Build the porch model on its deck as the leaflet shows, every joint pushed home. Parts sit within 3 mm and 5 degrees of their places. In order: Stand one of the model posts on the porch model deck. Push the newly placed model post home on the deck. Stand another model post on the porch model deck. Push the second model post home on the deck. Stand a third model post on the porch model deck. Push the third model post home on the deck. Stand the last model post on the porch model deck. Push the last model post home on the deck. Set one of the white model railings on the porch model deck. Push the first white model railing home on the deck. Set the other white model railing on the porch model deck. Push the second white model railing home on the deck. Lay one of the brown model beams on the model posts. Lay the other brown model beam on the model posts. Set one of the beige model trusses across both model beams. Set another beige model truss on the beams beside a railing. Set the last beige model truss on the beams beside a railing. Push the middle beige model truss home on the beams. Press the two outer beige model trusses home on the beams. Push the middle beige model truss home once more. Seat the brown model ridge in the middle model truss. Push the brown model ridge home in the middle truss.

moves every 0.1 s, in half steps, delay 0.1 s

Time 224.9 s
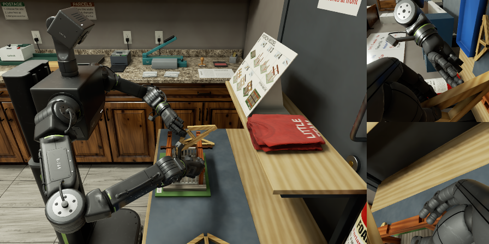C529 R510648442496531595593537492024t513521605i519558606m505558605r492534556l482533550e424629364 L500632466574566486502518598007t512470604i518451606m504450605r492466556l482467550e460631564

R474492462484472466500 L490498540516502546500
R472490458484472466500 L492508540514500546500
R472492456484472466500 L492518538514500546500e508466514
R470492454484472466500 L494526536514500546500e508460514
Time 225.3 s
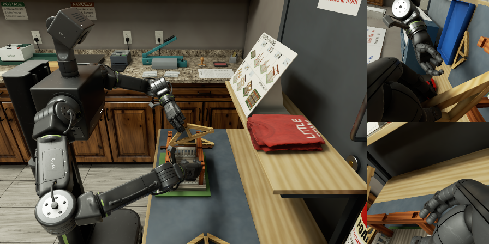C529 R506647435488542590598517505024t513521605i519558606m505558605r492534556l482533550e419628361 L498633473553585492499510600007t512470604i518451606m504450605r492466556l482467550e462625566

R468492452484472466500 L494532532516502544500e510456512
R468492452482472466500 L496534526514502538500e508464510
R468494454482472466500 L496532518510500526500e504476508
R468496454484472466500 L498526512504500516500e502486504
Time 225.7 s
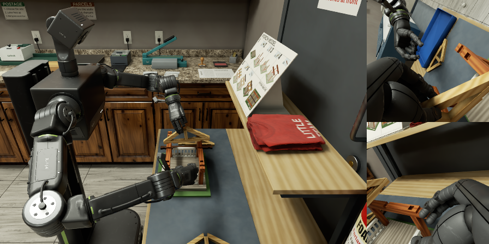C529 R501647426483553583598499521024t513521605i519558606m505558605r492534556l482533550e414626359 L497639478530595500499501600007t512470604i518451606m504450605r492466556l482467550e463618568

R470498456484472466500 L498514506
R470500460484472466500e484492494
R472500464484472468500e488490494
R474502466484472468500
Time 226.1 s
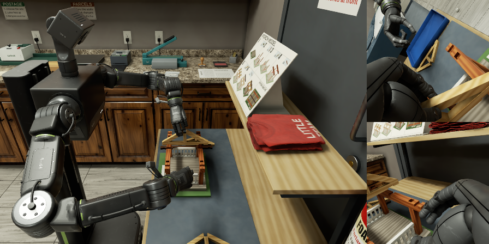C529 R496647419482563576592484535024t513521605i519558606m505558605r492534556l482533550e411625358 L497641479526597501499500600007t512470604i518451606m504450605r492466556l482467550e463617569

R478504470484472468500
R480508476484476470500
R484510482488482478500
R488510488492488486500
